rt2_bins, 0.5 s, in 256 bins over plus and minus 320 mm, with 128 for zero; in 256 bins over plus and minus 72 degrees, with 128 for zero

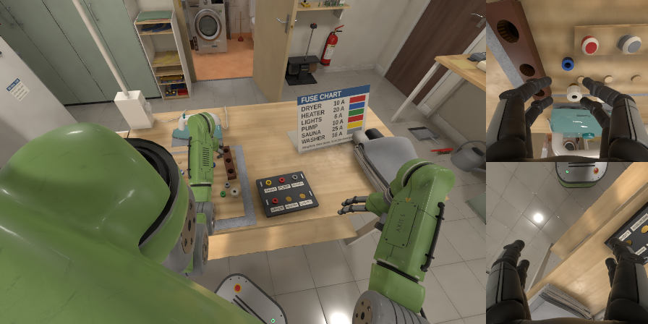R 511 -137 158, 0 0 -100, 0 100 0, 126, tips 18 -74 147, 18 74 147, -18 74 147, -18 -74 147. L 457 509 82, 22 19 -96, -67 74 -1, 47, tips 18 31 147, 18 -31 146, -18 -31 147, -18 31 147. Base. Head 37 53. Camera 93 47 768, 48 36 -80, 60 -80 0

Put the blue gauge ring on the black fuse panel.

0 128 128 128 128 128 128 0 128 128 128 128 128 128 128 128 128 128 128 128 128 128 120 128 128 128 179 128 126 128 128 130 128 128 130 128 128 126 128 128 128 128 128 128
